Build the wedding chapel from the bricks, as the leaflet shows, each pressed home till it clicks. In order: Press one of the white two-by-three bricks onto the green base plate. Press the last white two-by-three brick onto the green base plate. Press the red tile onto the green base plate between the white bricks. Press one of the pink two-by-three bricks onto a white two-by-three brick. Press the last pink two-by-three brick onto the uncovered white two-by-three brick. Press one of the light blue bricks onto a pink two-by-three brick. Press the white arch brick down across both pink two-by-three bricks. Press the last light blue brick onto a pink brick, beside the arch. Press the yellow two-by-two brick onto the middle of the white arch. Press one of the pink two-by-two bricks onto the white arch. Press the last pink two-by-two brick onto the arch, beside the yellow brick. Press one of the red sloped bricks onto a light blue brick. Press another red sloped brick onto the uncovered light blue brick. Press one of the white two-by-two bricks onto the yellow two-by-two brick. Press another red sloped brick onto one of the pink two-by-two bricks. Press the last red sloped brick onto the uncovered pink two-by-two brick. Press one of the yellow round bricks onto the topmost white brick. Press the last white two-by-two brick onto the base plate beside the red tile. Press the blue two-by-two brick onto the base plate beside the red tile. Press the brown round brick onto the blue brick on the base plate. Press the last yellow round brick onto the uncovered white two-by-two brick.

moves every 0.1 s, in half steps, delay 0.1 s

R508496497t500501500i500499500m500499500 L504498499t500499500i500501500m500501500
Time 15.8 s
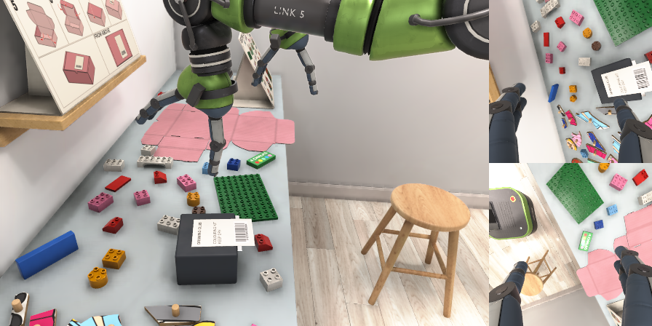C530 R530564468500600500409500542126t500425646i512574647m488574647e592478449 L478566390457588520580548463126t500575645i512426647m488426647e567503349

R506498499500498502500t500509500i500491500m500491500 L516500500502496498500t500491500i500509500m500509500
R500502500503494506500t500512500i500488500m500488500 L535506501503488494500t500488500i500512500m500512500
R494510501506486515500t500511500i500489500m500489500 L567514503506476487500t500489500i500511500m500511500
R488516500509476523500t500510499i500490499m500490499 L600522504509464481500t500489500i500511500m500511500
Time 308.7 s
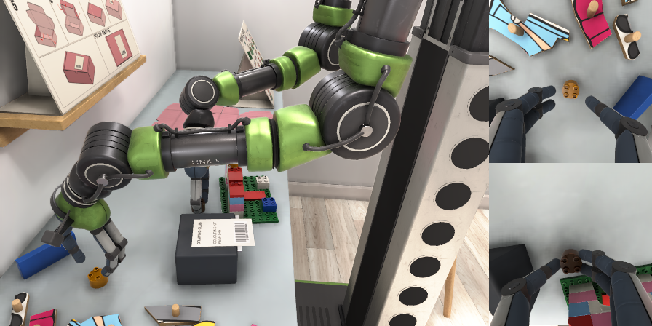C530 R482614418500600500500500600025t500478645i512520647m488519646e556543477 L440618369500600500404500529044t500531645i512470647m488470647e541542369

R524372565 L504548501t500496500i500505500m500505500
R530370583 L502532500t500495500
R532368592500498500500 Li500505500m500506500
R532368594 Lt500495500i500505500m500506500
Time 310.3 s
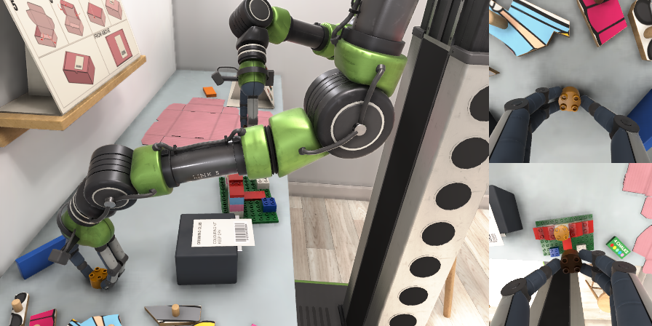C530 R512587436500600501492499600025t500478645i512520647m488519646e586538493 L440624369500600500404500529024t500521645i512479646m488481647e539542369

R567612431498496502500t500506499i500494498m500496499 Lt500497499i500503499m500503499
R556592443t500513496i500488496m500490497 Lm500502499
R543570456t500520491i500482493m500484494 Lt500498499i500502499
R527550471498498500500t500520491
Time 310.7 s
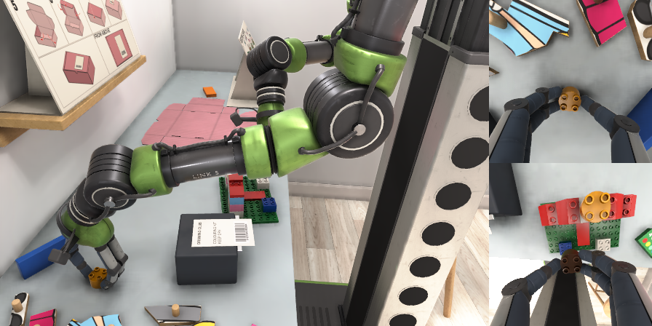C530 R521603427500600500490500600023t500479645i512520646m488518646e584538500 L440624369500600500404500529025t500522645i512479646m488480646e539542369

R514536485m500484494 Lt500497499
R506526493t500518493i500482494 Lt500495499i500504499m500504499
R502518498t500519493i500481493 Lt500493498i500505499m500505499
R502512500 Li500506499
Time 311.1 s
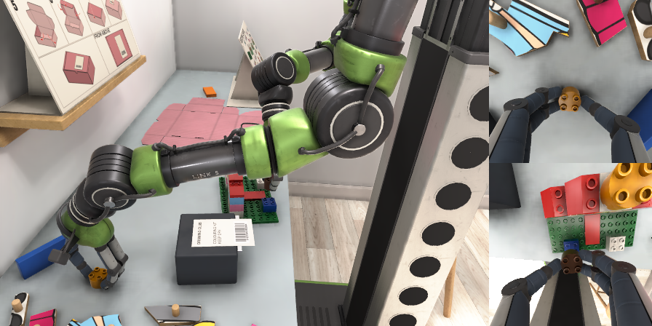C530 R523608425500600500489500599022t500480644i512520646m488518646e583538501 L440624369500600500404500529025t500522645i512479646m488481646e539542369

hold
Lt500495499i500505499
Lm500504499
Lt500496499i500504499
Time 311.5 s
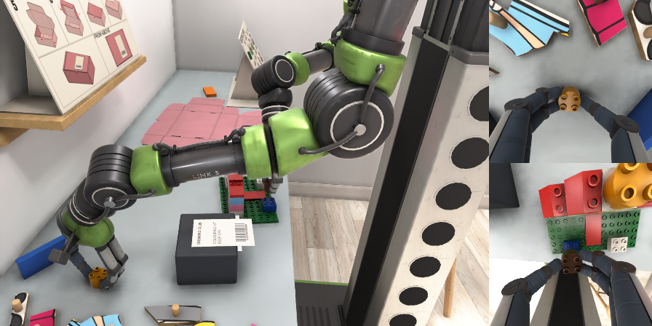C530 R523609425500600500489500599022t500480644i512520646m488518646e583538501 L440624369500600500404500529024t500522645i512479647m488481646e539542369

Lt500496499m500503499
Lt500497499i500503499m500502499
hold
hold
hold
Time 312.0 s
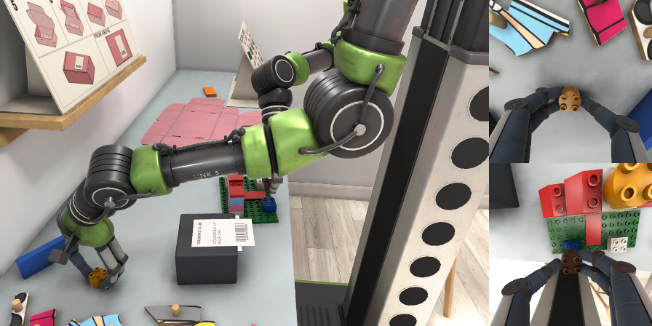C530 R523609425500600500489500599022t500480644i512520646m488518646e583538501 L440624369500600500404500529025t500522645i512479647m488480646e539542369

Lt500496499i500504499m500503499
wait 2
R502512500503500505500
R502524500506502508500
R502534500t500518493i500482493
R502534500
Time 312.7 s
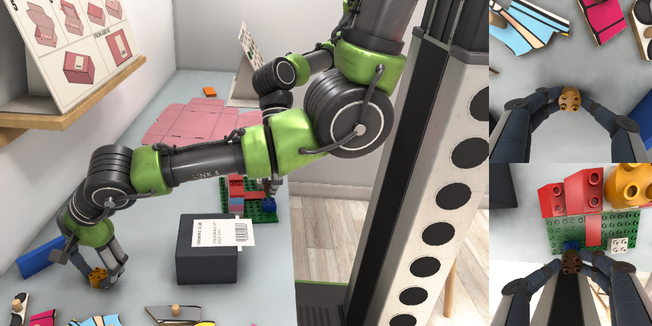C530 R523611425498600502490498599022t500480644i512520646m488518646e582538501 L440624369500600500404500529025t500522645i512479647m488480646e539542369

R500530500
R500524500
R500522500
R502520500
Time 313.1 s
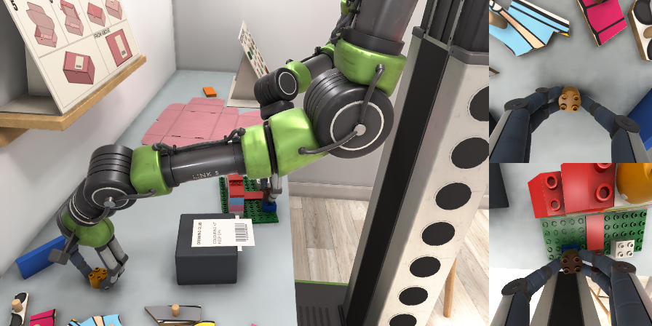C530 R522616425497600503490497599022t500480644i512520646m488518646e581538501 L440624369500600500404500529025t500522645i512479647m488480646e539542369

R502522500
R502524500
R502530500
R503530503
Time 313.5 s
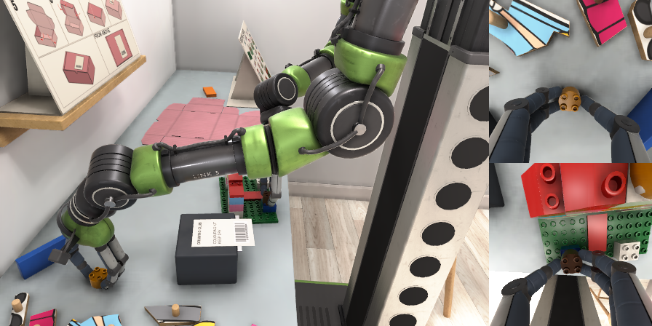C530 R522618425497600502490497600022t500480644i512520646m488518645e580538500 L440624369500600500404500529025t500522645i512479647m488480646e539542369

R503524503t500520492i500481494
R503514505t500522491i500479493m500481494
R503506507t500524489i500477492m500479493
R502500509
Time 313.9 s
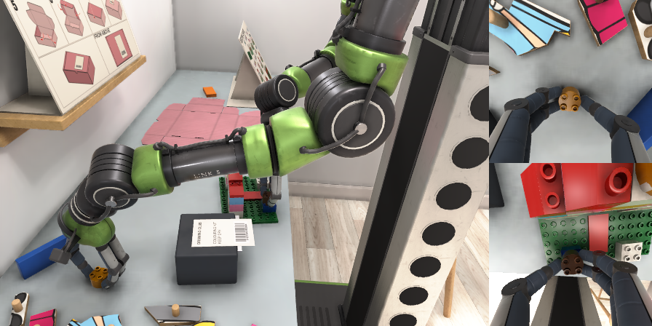C530 R522618425496600502491498600021t500481643i512520646m488519645e581539500 L441624369500600500404500529025t500522645i512479647m488480646e539542369

Rt500525489
Rt500525489
hold
hold
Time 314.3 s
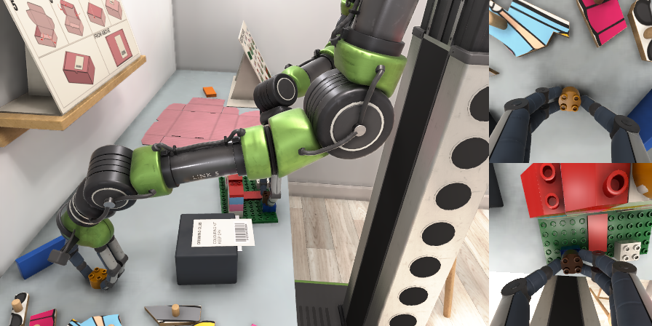C530 R522618425497600502490497599021t500480644i512520646m488518645e581538500 L440624369500600500404500529025t500522645i512479647m488480646e539542369

Rt500524489i500479492m500481493
hold
Rt500512496i500489497m500490497
Rt500500501i500499500m500499500
Rt500499500i500501500m500501500
Rt500498500i500503500m500503500
Rt500497499i500504500m500504500
R502502502502500500500t500494500i500507500m500508500
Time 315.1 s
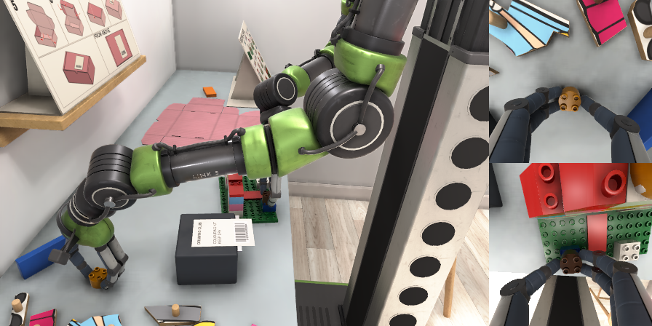C530 R522618426497600502490497599027t500477644i512522646m488520646e581538500 L440624369500600500404500529025t500522645i512479647m488480646e539542369

Rt500492501m500508501
Rt500494501
Rt500498501
hold
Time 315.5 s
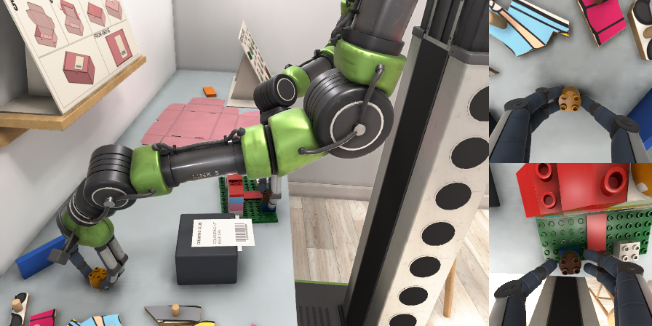C530 R522618426497600503490496599041t500470645i512528646m488528647e581538500 L440624369500600500404500529025t500522645i512479647m488480646e539542369

R502490498498500500500 L502488500
R502472500497500497500 L502468500
R512452501497496497500 L509440506500504500500
R532434505495492495500t500499500 L524416520500508500500
